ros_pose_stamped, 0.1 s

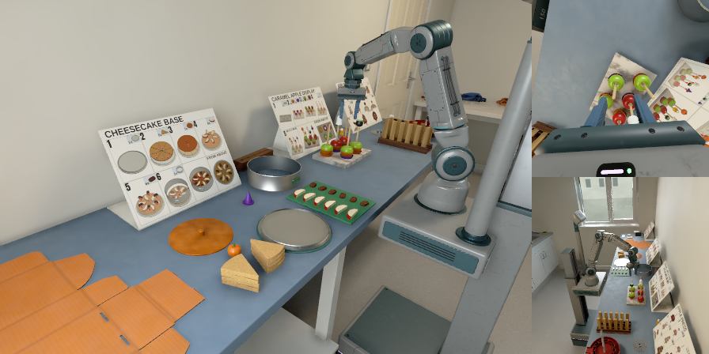R 510 -111 210, 0 -1 -100, 82 58 -1, 48. Base. Camera -162 1148 544, 61 -68 -42, -73 -68 3
pose: {position: {x: 0.5101, y: -0.1113, z: 0.2098}, orientation: {x: 0.459, y: 0.888, z: -0.005, w: 0.000}}
gripper: {position: 0.0477}
base: {forward: 0.0000, left: 0.0000, turn_left: 0.000}

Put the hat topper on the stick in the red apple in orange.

pose: {position: {x: 0.5122, y: -0.0534, z: 0.2097}, orientation: {x: 0.440, y: 0.898, z: -0.003, w: -0.004}}
